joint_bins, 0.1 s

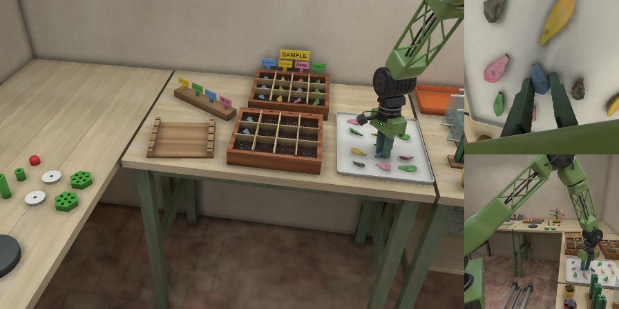R joints 8 44 112 0 31 -91, 768 -104 5, -12 2 -99, 99 -12 -12, 24. Torso joints 622. Base. Camera -31 787 831, 72 -35 -60, -43 -90 1

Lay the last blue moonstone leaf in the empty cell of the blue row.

128 128 128 128 128 128 58 128 128 128 128
